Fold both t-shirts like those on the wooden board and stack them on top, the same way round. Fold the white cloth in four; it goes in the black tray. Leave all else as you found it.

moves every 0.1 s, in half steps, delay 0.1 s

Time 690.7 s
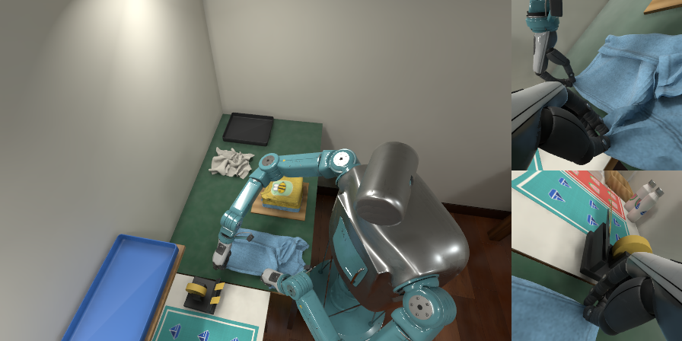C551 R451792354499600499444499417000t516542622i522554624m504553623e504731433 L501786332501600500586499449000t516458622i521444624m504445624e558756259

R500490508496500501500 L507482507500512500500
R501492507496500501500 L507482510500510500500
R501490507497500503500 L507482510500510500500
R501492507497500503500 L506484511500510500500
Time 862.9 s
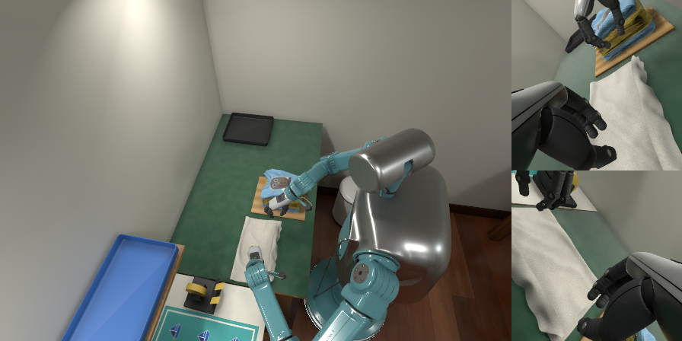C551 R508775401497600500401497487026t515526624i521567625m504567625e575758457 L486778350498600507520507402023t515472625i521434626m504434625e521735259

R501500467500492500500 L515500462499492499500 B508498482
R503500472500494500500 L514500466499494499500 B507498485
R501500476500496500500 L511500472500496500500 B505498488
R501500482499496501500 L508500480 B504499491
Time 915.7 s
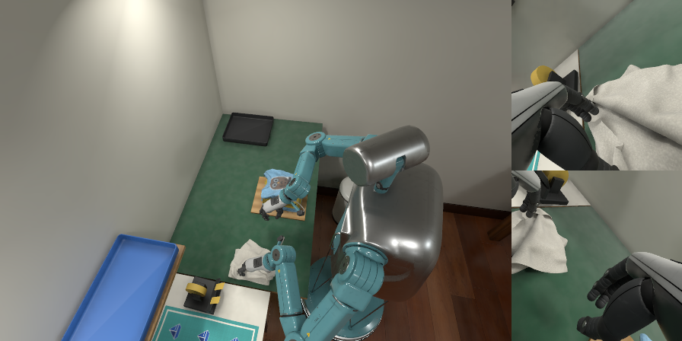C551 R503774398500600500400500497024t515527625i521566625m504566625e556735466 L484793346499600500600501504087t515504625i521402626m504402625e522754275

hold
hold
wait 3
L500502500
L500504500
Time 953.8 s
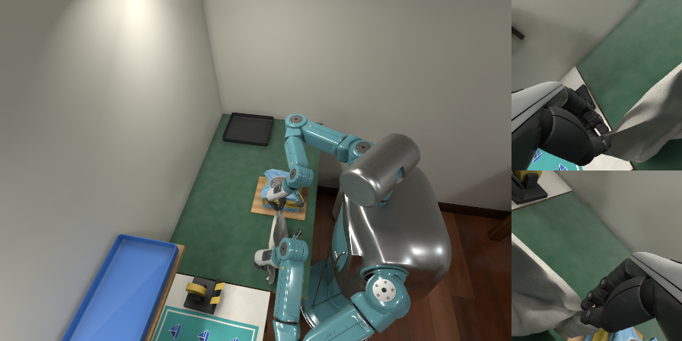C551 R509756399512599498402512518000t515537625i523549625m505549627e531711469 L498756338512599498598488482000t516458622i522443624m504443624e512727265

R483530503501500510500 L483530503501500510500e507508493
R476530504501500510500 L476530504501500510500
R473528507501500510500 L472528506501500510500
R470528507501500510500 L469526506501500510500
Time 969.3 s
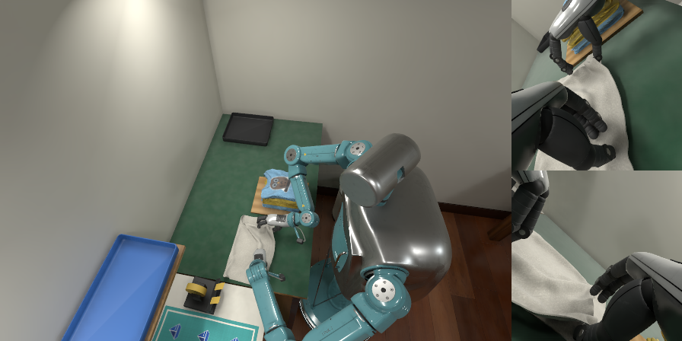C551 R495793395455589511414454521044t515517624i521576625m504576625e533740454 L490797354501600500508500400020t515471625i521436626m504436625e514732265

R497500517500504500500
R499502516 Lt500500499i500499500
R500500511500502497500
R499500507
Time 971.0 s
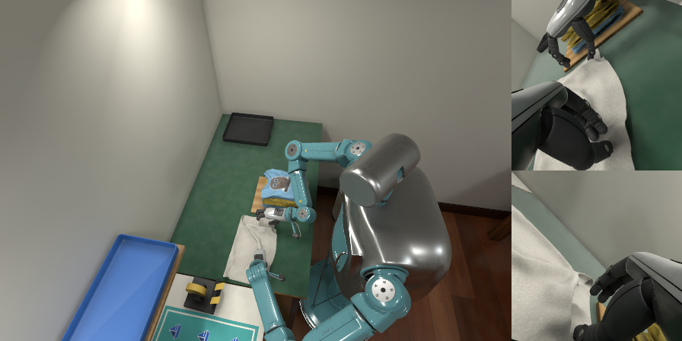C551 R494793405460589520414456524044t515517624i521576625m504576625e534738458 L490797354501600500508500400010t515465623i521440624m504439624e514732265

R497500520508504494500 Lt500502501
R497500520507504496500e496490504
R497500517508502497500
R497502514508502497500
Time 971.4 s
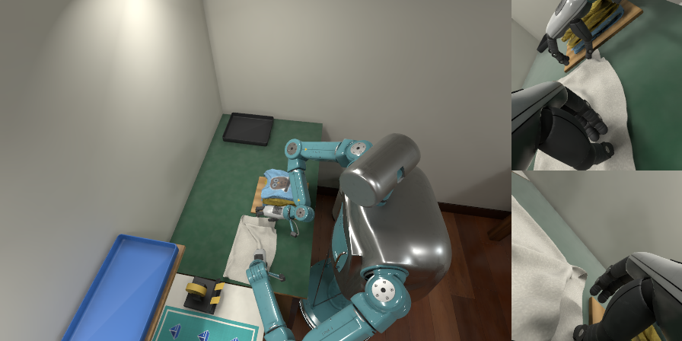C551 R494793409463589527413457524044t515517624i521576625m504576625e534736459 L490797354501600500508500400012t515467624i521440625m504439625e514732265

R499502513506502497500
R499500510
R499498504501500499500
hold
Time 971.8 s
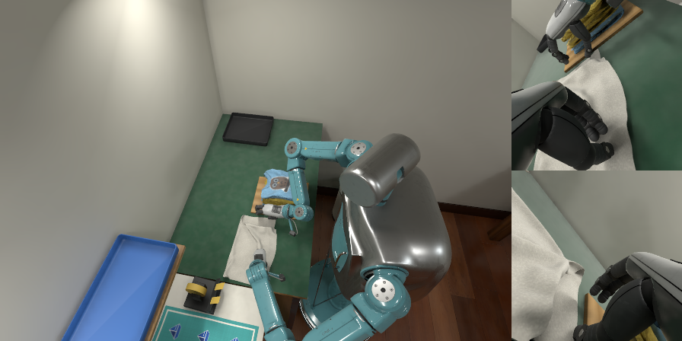C551 R493793412465589530413457523044t515517624i521576625m504576625e534735460 L490797354501600500508500400012t515467624i521440625m504439625e514732265

R500500500
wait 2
R504494496497498500500
R508486489494496500500
R511478483492494500500
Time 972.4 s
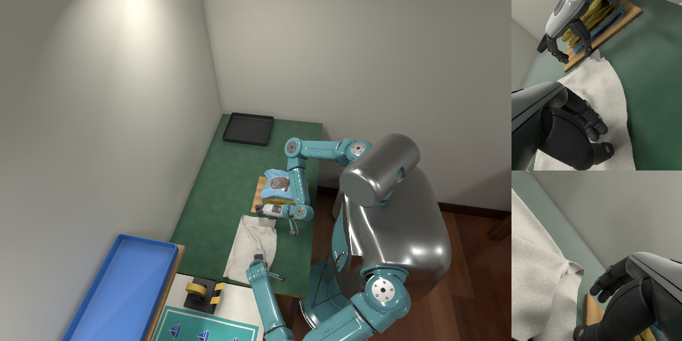C551 R494793411465589529412458522044t515517624i521576625m504576625e534735460 L490797354501600500508500400012t515467624i521440625m504439625e514732264

R514476480490492499500
R517480477490492499500
R517488474490492499500
R518496470492492500500e496502493
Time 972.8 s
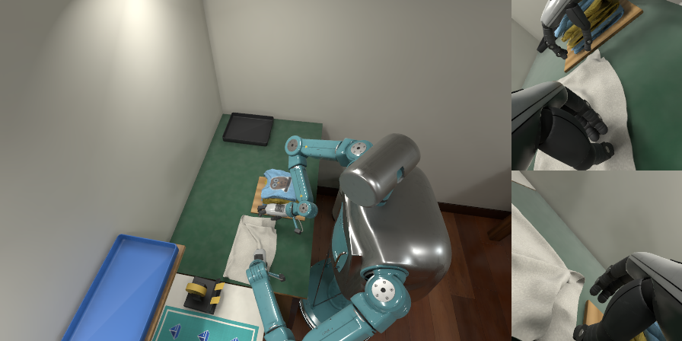C551 R497788406464591521411460521044t515517624i521576625m504576625e534734461 L490797354501600500508500400012t515467624i521440625m504439625e514732264

R520500469493490501500e494506489
R521504467493490501500e496512484
R522506466493492501500e497516483
R521506465494492503500e497516480
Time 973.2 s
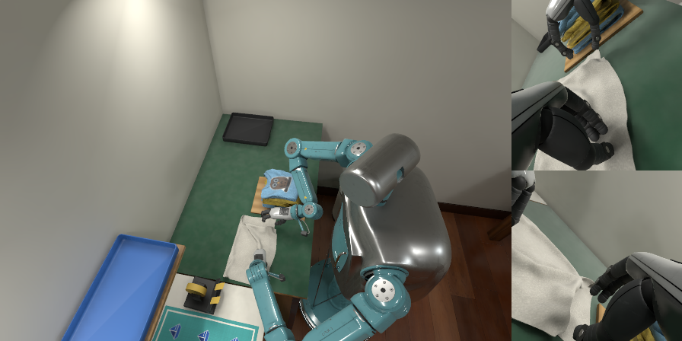C551 R501788400462592513410460517044t515517624i521576625m504576625e533735460 L490797354501600500508500400012t515467624i521440625m504439625e514732265

R520508466494492503500e497516480
R515510470494492503500
R510510473494492503500
R506516477497494503500
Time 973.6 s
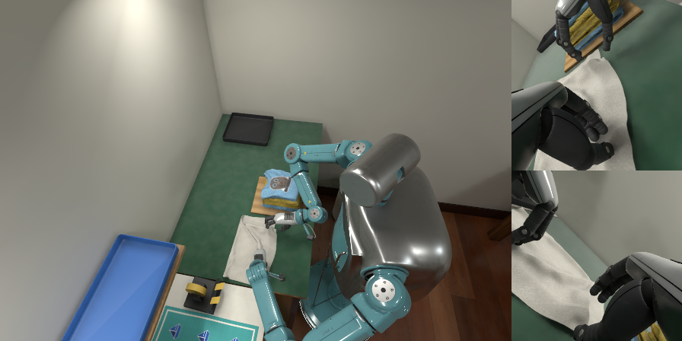C551 R505790393460591507410459513044t515517624i521576625m504576625e533739456 L490797354501600500508500400012t515467624i521440625m504439625e514732265

R501518482499498504500
R499518487499500504500
R500516492500500503500
R500510497e507512499
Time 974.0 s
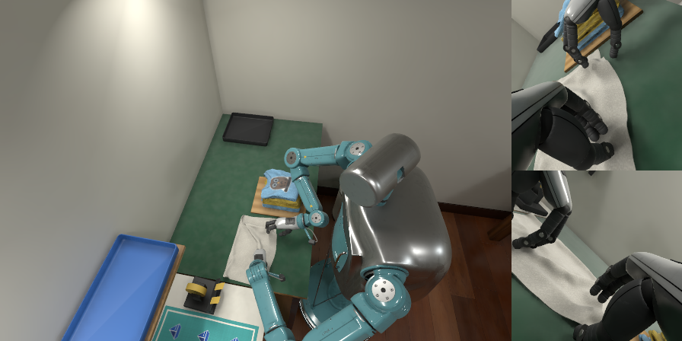C551 R505794389457590506411457512044t515517624i521576625m504576625e533742452 L490797354501600500508500400012t515467624i521440625m504439625e514732265

hold
hold
hold
R496504501500500503500
R492504503500500506500t501498500
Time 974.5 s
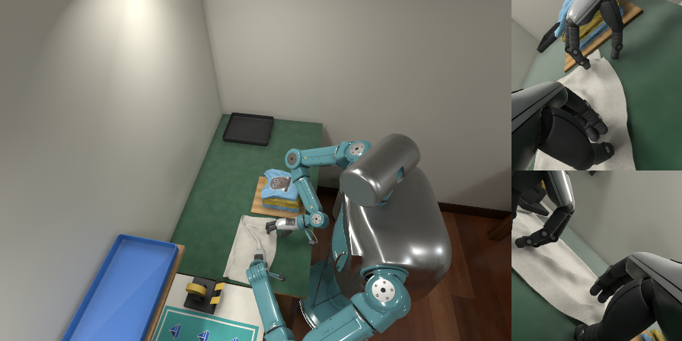C551 R505794389457590506411457512043t514518624i521576625m504576625e534743452 L490797354501600500508500400012t515467624i521440625m504439625e514732265

R487504504501500507500
R483504506503502508500e510508501
R480504506501502510500t501498501e513512501
R480504506501502510500e513512501
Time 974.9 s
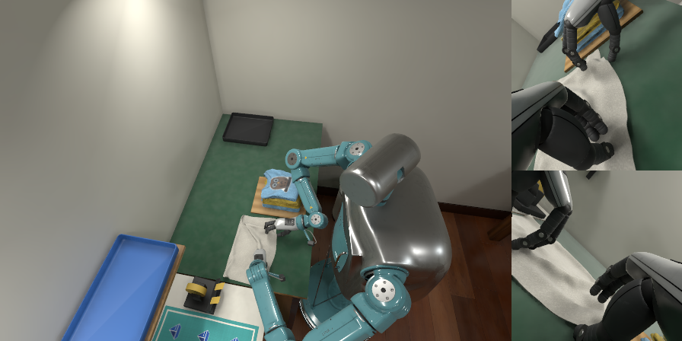C551 R503794389453588506413453512043t515518624i521576625m504576625e535744452 L490797354501600500508500400012t515467624i521440625m504439625e514732265

R480502506501504510500e510512501
R483500506503504508500e511512500
R486500506e511510503
R490500504501502504500e511510503
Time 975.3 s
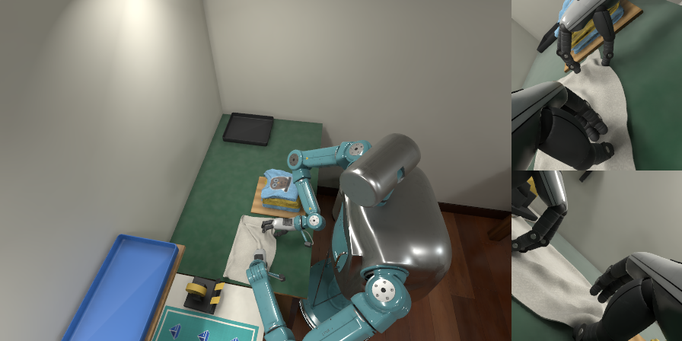C551 R500793390448585508416447513044t516517625i521576625m504576625e537746453 L490797354501600500508500400012t515467624i521440625m504439625e514732265

R494500503501500504500
Rt499499500
hold
hold
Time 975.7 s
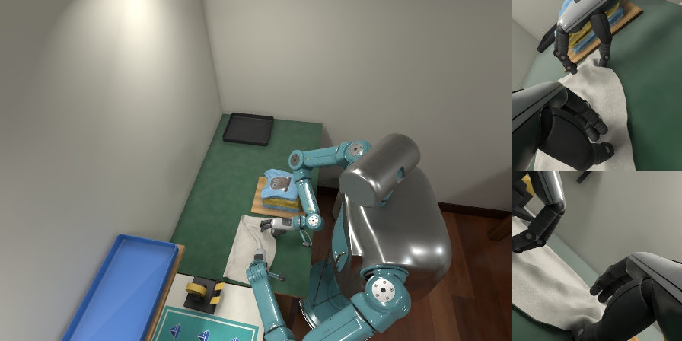C551 R498793390446584509417445513044t516517625i521576625m504576625e538747453 L490797354501600500508500400012t515467624i521440625m504439625e514732265

R503502500499500499500 L500496500t500501500i500498500
R507500499500500497500 L500490500t500502500i500497500m500498500
R514498497500498494500t499499500 L500484500t500505500i500495500m500495500
R516498496499498493500 L500482500t500503501m500496500
R514498497499498493500t500501500 L501488504501504501500t500504500i500496500m500495500
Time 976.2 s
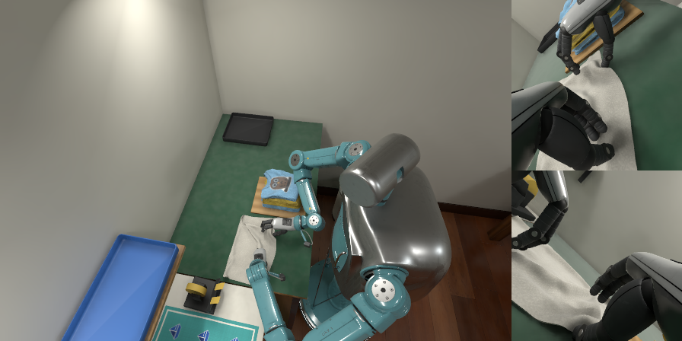C551 R500793390448585508416447513045t515517625i521576625m504576625e538747453 L490795353501600500508499400017t515469624i521437625m504438625e514732264

R514496497499498493500 L506494508501506501500t500503500i500497500
R514496497499498493500 L511498514500506500500
R513498496499498493500 L514498520500506500500t500502500i500498500m500498500
R510498493500498494500 L516500521500506500500
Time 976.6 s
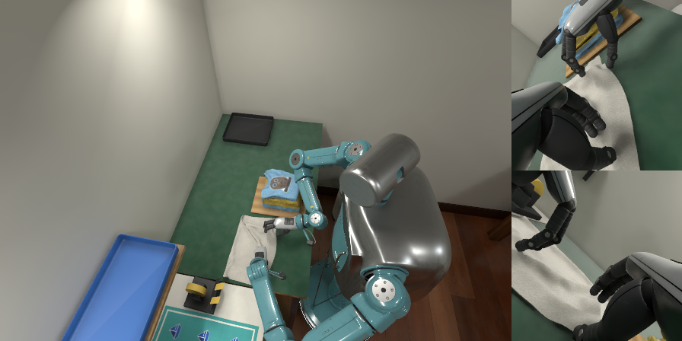C551 R503792389452588507413452512044t515517625i521576625m504576625e539747454 L491794355500600500505500400025t515473624i521433625m504433625e514731265

R508498491500500494500 L517500520500506500500t500502500i500498500m500498500
R507498487499500493500 L516500518501506501500
R504498484499500493500 L513502515501506501500
R503498483499500493500 L509508508
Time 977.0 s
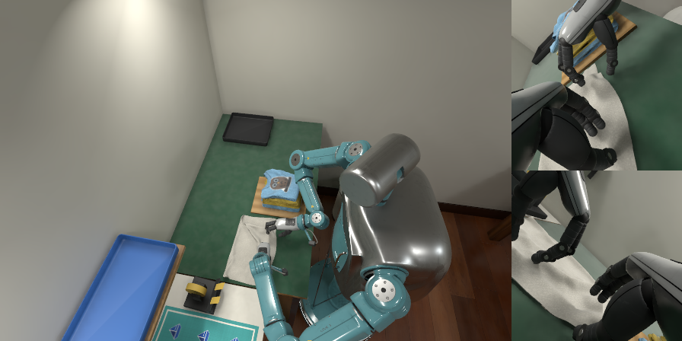C551 R505792387456590506411456512044t515517625i521576625m504576625e539748453 L495793359500600500501500400029t515475624i521431625m504431625e513732268

R501500484499500493500 L504512504
R501500487 L503512503
R500500492500500497500 L503510503
R500500494 L501508501
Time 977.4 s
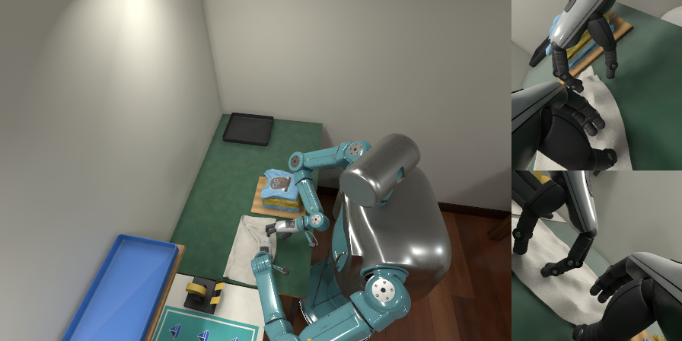C551 R506792384460592505409460512044t515517625i521576625m504576625e538749451 L496795361499600501499501400030t515475624i521431625m504431625e513733269

hold
hold
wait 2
L500504500
L500506500
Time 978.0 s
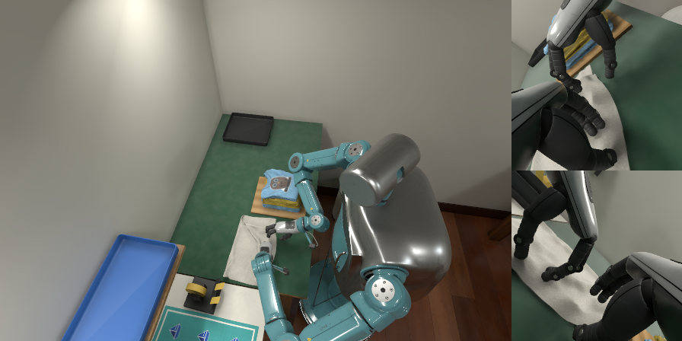C551 R506792384461592505409461512044t515517625i521576625m504576625e538749450 L496796361499600501499501400030t515475624i521431625m504431625e513734269

L500506500
L500508500
hold
Li500499501
Lt501500501
Li501499501
hold
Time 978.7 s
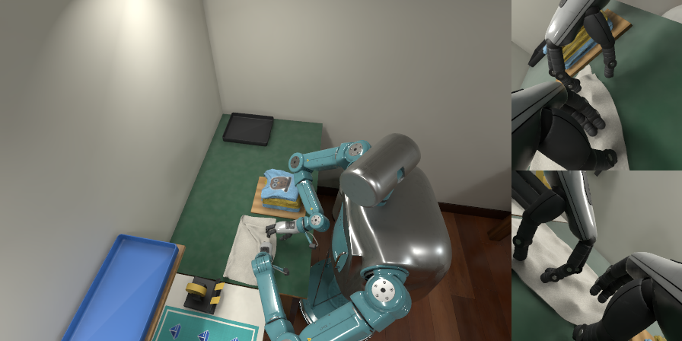C551 R506792383461592505409461512044t515517625i521576625m504576625e538749450 L496797361499600501499501400030t515476624i521432625m504431625e513734269

Lt501499500
hold
Li500498500
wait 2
Lt500497499i500501500
Lt500492499i500504500m500502500
L500506500t501488497i499507498m500503499
Lt501487497i499508498m500504499
L500506497t501488497i500509498m500505499
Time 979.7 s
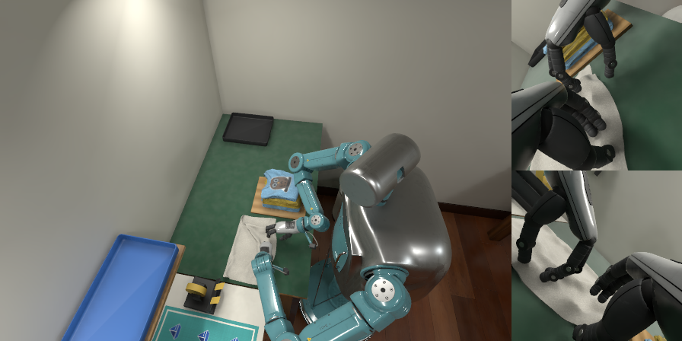C551 R506792384461592505409461512044t515517625i521576625m504576625e538749450 L496797361499600501499501400019t516468623i521435624m504433625e513734270

hold
L500506497
Lt500501500i500500501
L500506497t499504502i500498501
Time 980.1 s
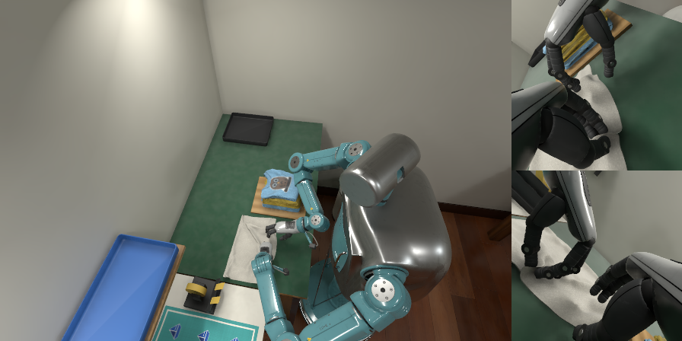C551 R506792384461592505409461512044t515517625i521576625m504576625e538749450 L496797361499600501499501400005t516460621i521442624m504437624e513735269

L500508497499500499500t499506502i500497501m500500501
hold
Lt500505501
Li500497501
Lt500505502i500496501
Lt500505502i500495501m500498501
L499506496t500500501i500499501m500499501
Lt501495499i500503500m500501500
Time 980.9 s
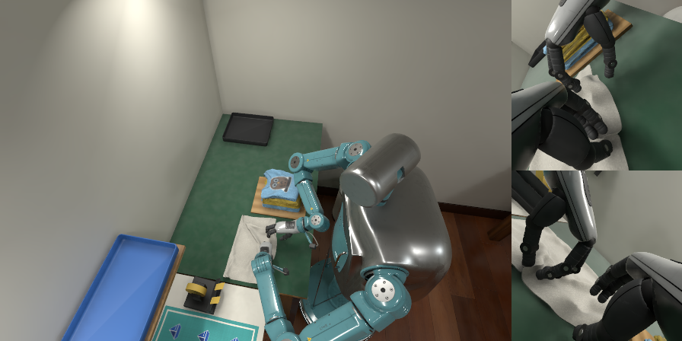C551 R506792384461592505409461512044t515517625i521576625m504576625e538749450 L496797361500600501499501400010t515464623i521440624m504437624e513735270

L500508497t501493498i500505499m500502500
Lt501491497i500507498m500504499
hold
L500506494t500495498
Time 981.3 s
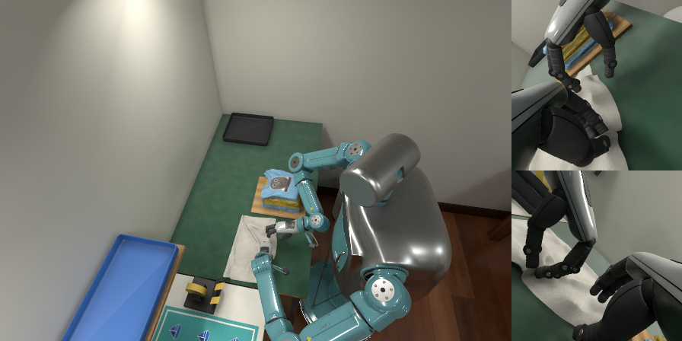C551 R506792384461592505409461512044t515517625i521576625m504576625e538749450 L496797362500600501499501400002t516458621i521444623m504438624e513735270

Lt500494498i499505499m500503500
hold
L500508497
Lt501493498i500506498m500502500
L499508496
hold
Li499507498m500502500
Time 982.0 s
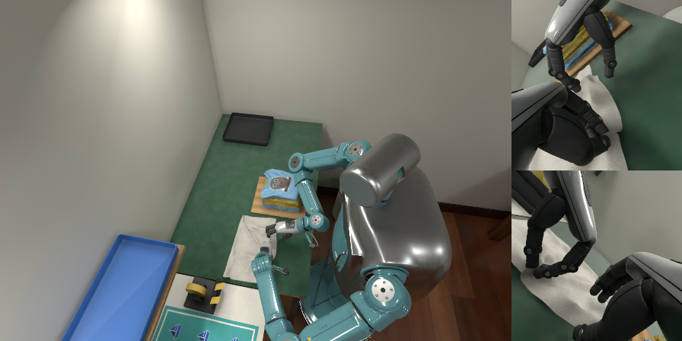C551 R506792384461592505409461512044t515517625i521576625m504576625e538749450 L496797361500600501499501400000t516458622i521444624m504442624e513735270

L500506497
Lt500492498
Lt501492497m500502499
L499508496t501491497i500508497
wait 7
L500494497506500500500
L500482494511500500500
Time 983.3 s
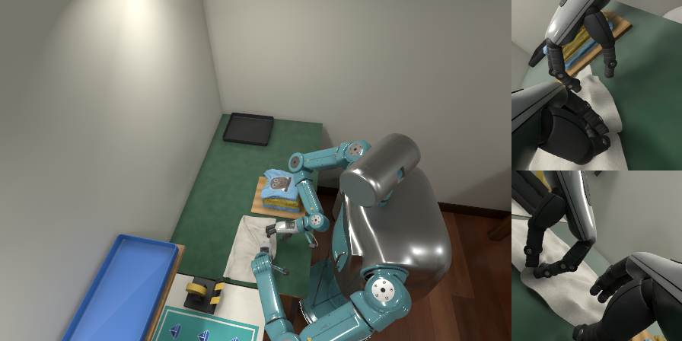C551 R506792384461592505409461512044t515517625i521576625m504576625e538749450 L496797361500600501499501400000t516457622i521444624m504443623e513735269

L499472496514500500500
L500470497514500500500
L500470500514500500500
L499474499514500500500
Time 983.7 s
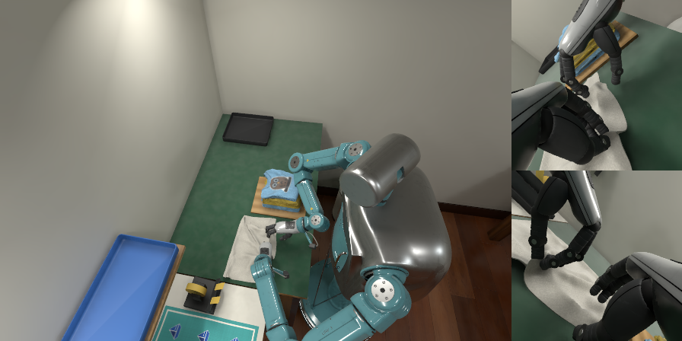C551 R506792383461592505409461512044t515517625i521576625m504576625e538749450 L496792361500599510499510401000t516457622i521443625m504444623e515734265

L501482499
hold
L500500500501500499500
hold
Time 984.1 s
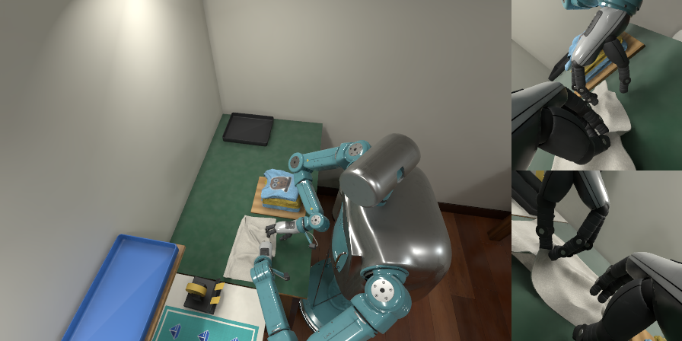C551 R506792383461592505409461512044t515517625i521576625m504576625e538749450 L496788361500599517499517401000t516457622i521443625m504444623e516734262

hold
hold
hold
R500500494497498500500e494494500 L499496499506502500500
R499498487493494499500 L496492499514504500500
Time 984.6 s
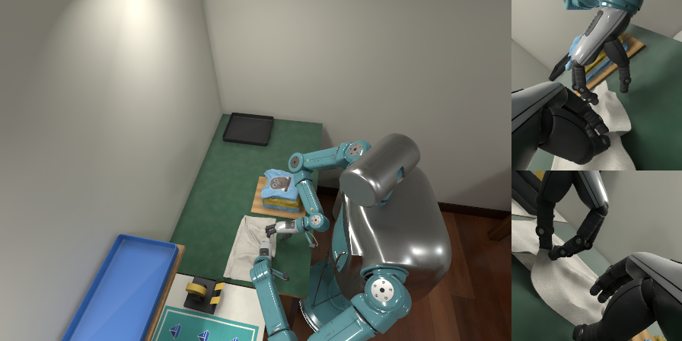C551 R506792384461592505409461512044t515517625i521576625m504576625e538749450 L496789361500599517499517401000t516457622i521443625m504444623e516734262

R496498479489492500500 L493490496521504498500
R496500476487492501500 L489488494527504498500
R496502473486490500500 L489486494530506498500
R497500472486490500500 L489486494530506498500
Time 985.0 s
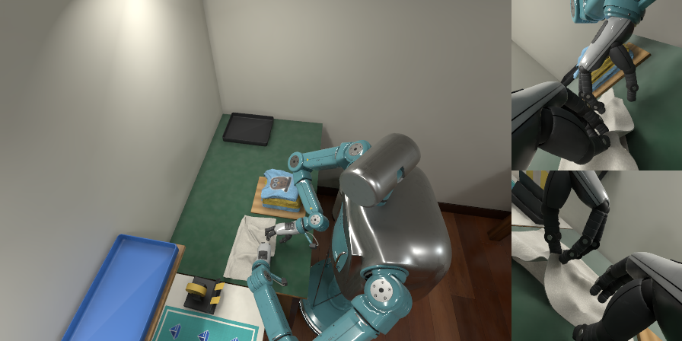C551 R505792379461592497408461511044t515517625i521576625m504576625e537748450 L495786361502595531496531405000t516457622i521443625m504444623e520736259

R497500475487490499500 L491486494527506498500
R497500477489492500500 L491488494524506498500
R496500484492494500500 L491492497520504500500
R497500489493496501500e496494501 L494496500514502500500
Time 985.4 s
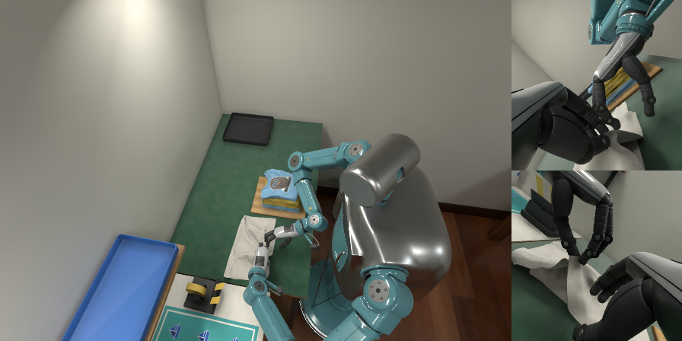C551 R504792373462591486408463508044t515517625i521576625m504576625e537748451 L493783360504587548493549413000t516457622i521443625m504444623e525742258

Re496494501 L497498500
R500500497497498500500 L500498500
hold
hold
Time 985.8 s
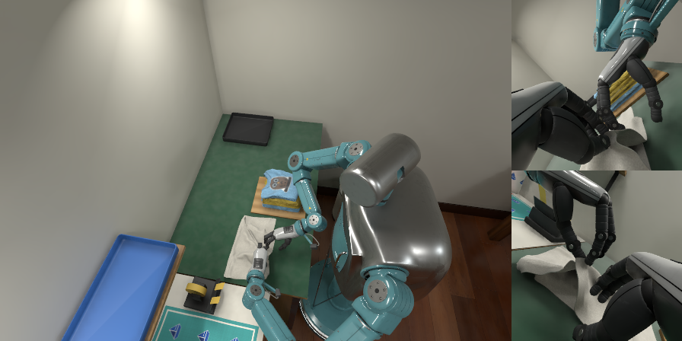C551 R504792372462591482408462507044t515517625i521576625m504576625e537747451 L492782360505584554492554416000t516457622i521443625m504444623e527744259

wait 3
R500500500500502500500
hold
R501500499499504501500
R501500499496506501500
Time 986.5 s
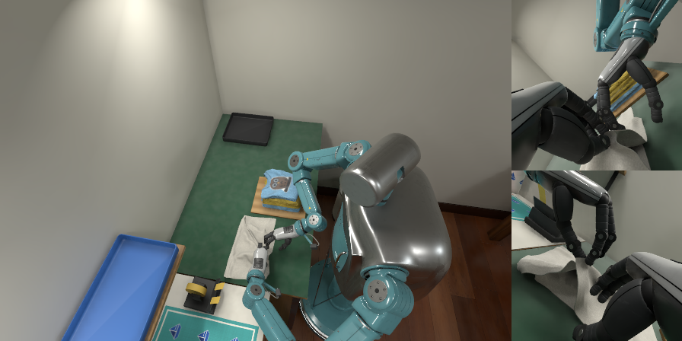C551 R504792372462591482408463508044t515517625i521576625m504576625e537748451 L492782360505584554492554416000t516457622i521443625m504444623e527744259

R500500497494506503500
R500500497494506503500
R500500497494506503500
R500500497494508503500
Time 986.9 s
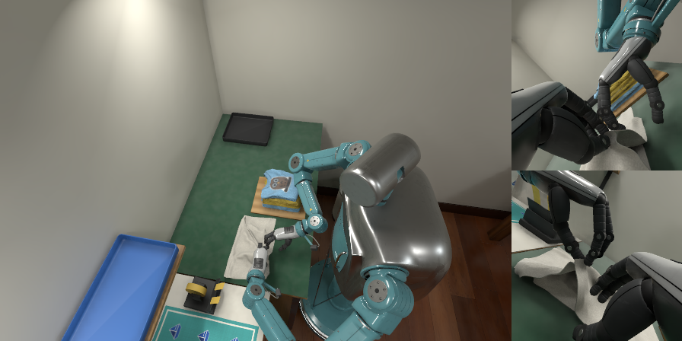C551 R504792371460589480409461513044t515517625i521576625m504576625e538749450 L492782360505584554492554416000t516457622i521443625m504444623e527744259

R499502499494508503500
R499502499494506503500
R500500497496506501500
R500500497496506501500
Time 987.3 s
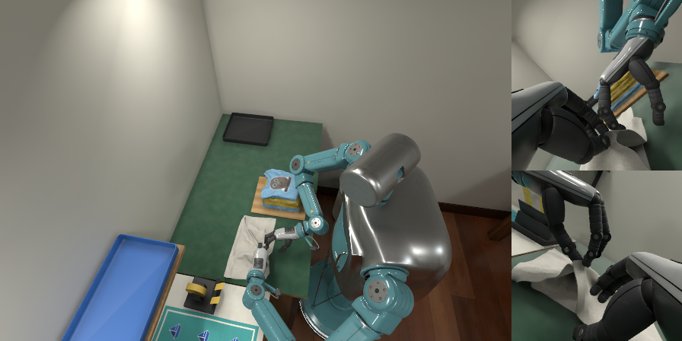C551 R504792371457588479410460519044t515517625i521576625m504576625e539751448 L492782360505584554492554416000t516457622i521443625m504444623e527744259

R499500496494506503500
R497500497494506503500
R499500499494508503500
R499502499494508503500
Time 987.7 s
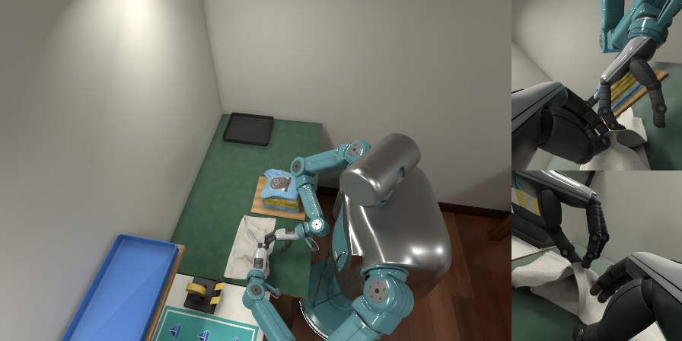C551 R503792370454586478412460525044t515517625i521576625m504576625e540753447 L492782360505584554492554416000t516457622i521443625m504444623e527744259

R500502497496506501500
R499500496496506501500
R499500496494506503500
R499500499494506503500e499506490
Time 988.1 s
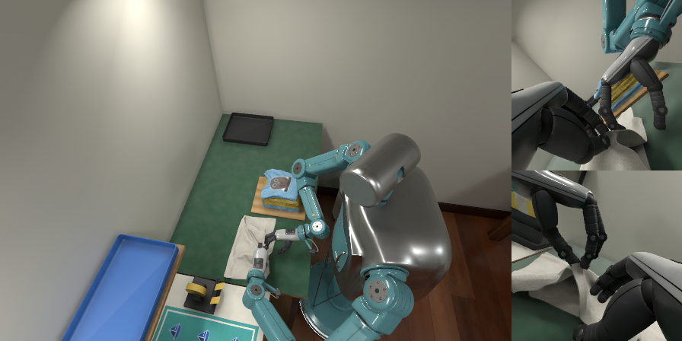C551 R503792369452585477414460530044t515517625i521576625m504576625e541755445 L492782360505584554492554416000t516457622i521443625m504444623e527744259

R499502499494506503500
R497500497494508503500
R497500497496508501500
R500500497497506503500
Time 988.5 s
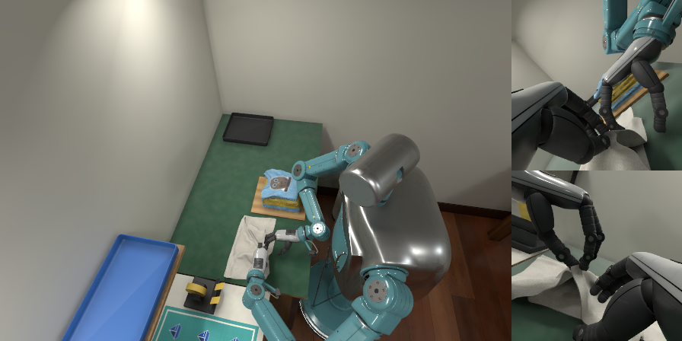C551 R503792369449583476416459536044t515517625i521576625m504576625e542756444 L492782360505584554492554416000t516457622i521443625m504444623e527745258

R497500497494506503500
R497502497494506503500
R497502497494506503500
R497500497494506503500
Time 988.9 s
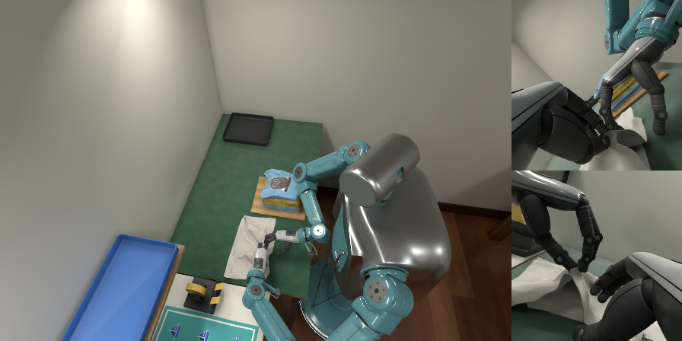C551 R502792368447581475419459542044t515517625i521576625m504576625e542758442 L492782360505584554492554416000t516457622i521443625m504444623e527745258

R496500499497506503500
R494502497
R494502497500502503500
hold
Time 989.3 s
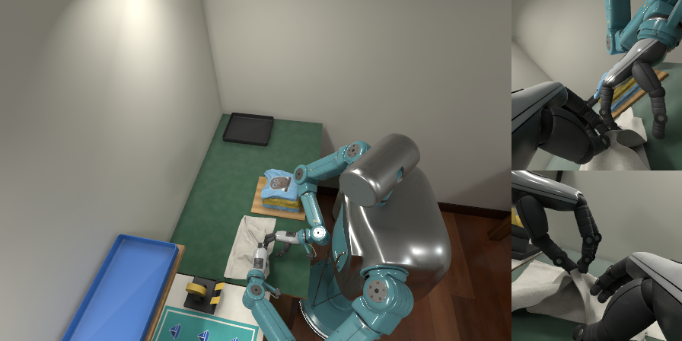C551 R501792368444579476421459546044t515517625i521576625m504576625e543759440 L492782360505584554492554416000t516457622i521443625m504444623e527745258

hold
hold
R497500500
R493500501
R490500501
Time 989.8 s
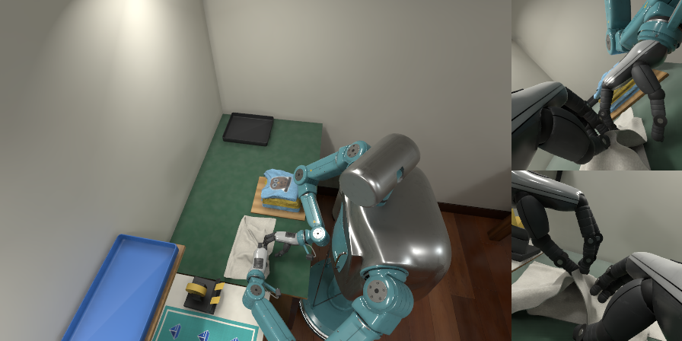C551 R500792368443579476422458546044t515517625i521576625m504576625e543759440 L492782360505584554492554416000t516457622i521443625m504444623e527745258

R489500500
R487500499500500503500
R486502500e491492497
R487502501
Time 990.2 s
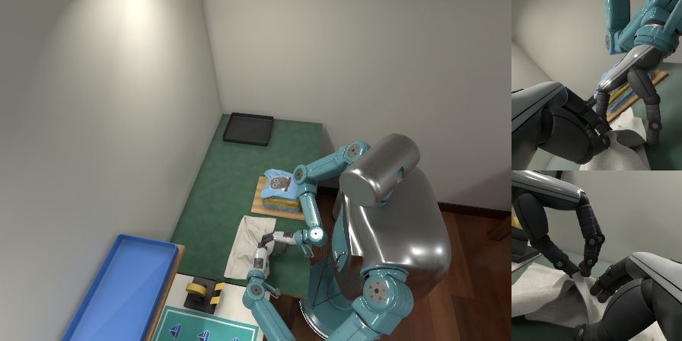C551 R498792368443578476422457546044t515517625i521576625m504576625e542759440 L492782360505584554492554416000t516457622i521443625m504444623e527745258

R489500500501500501500
R490502501
R489502500
R489502503501500501500
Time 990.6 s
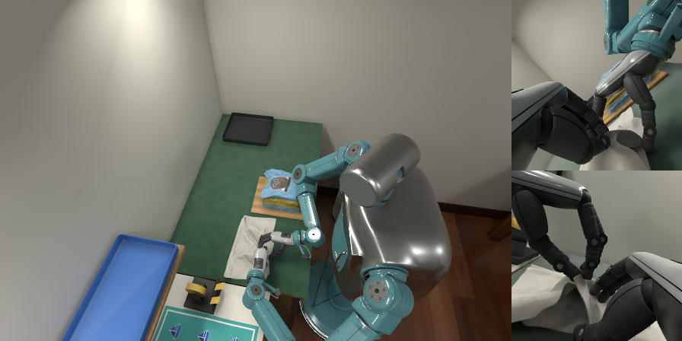C551 R495792368442578476423456546044t515517625i521576625m504576625e541757440 L492782360505584554492554416000t516457622i521443625m504444623e527744259

R487500501
R489500503501500501500
R492500506504502501500
R494500509506502500500
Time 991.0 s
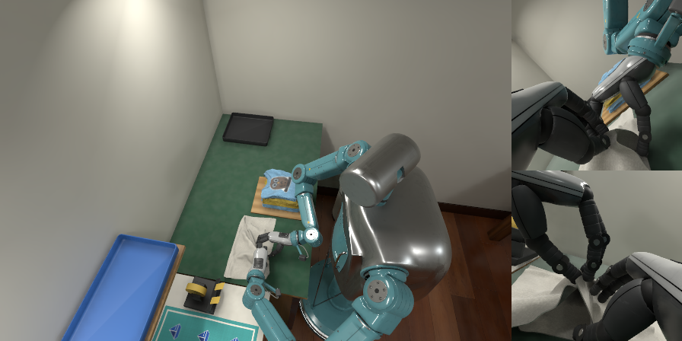C551 R493793368441578477423455545044t515517625i521576625m504576625e541757440 L492782360505584554492554416000t516457622i521443625m504444623e527744259

R494498509506502500500
R496498510
R497500511503502500500
R500500511504502499500
